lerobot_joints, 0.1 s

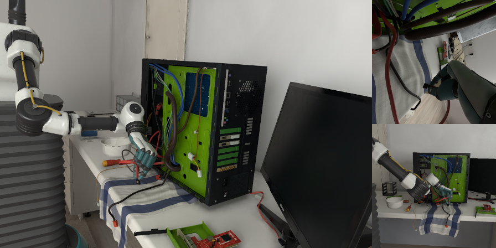R joints -3 49 95 4 -93 55, 315 -611 819, -43 -22 -88, 47 -88 -1, 0, tips 15 39 125, 16 56 126, 7 44 66, -10 42 59, -22 41 54. Torso joints 323. Camera -17 -1414 1188, 52 83 -21, 85 -52 6
{"j1.pos": -3.4, "j2.pos": 49.2, "j3.pos": 94.7, "j4.pos": 4.1, "j5.pos": -93.5, "j6.pos": 55.5, "grip.pos": 0, "thumb_x.pos": 15.1, "thumb_y.pos": 38.6, "thumb_z.pos": 125.2, "index_x.pos": 16.3, "index_y.pos": 56.1, "index_z.pos": 126.2, "middle_x.pos": 6.5, "middle_y.pos": 44.4, "middle_z.pos": 66.2, "ring_x.pos": -9.6, "ring_y.pos": 41.5, "ring_z.pos": 59.4, "little_x.pos": -21.6, "little_y.pos": 40.7, "little_z.pos": 53.8, "t1.pos": 323.4}

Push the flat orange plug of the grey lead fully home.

{"j1.pos": -8.4, "j2.pos": 51.9, "j3.pos": 103.1, "j4.pos": 5.2, "j5.pos": -92.0, "j6.pos": 65.8, "grip.pos": 0, "thumb_x.pos": 16.1, "thumb_y.pos": 48.5, "thumb_z.pos": 122.2, "index_x.pos": 17.3, "index_y.pos": 46.1, "index_z.pos": 123.1, "middle_x.pos": 6.6, "middle_y.pos": 43.8, "middle_z.pos": 66.0, "ring_x.pos": -10.6, "ring_y.pos": 42.5, "ring_z.pos": 58.4, "little_x.pos": -21.6, "little_y.pos": 40.8, "little_z.pos": 52.8, "t1.pos": 323.4}
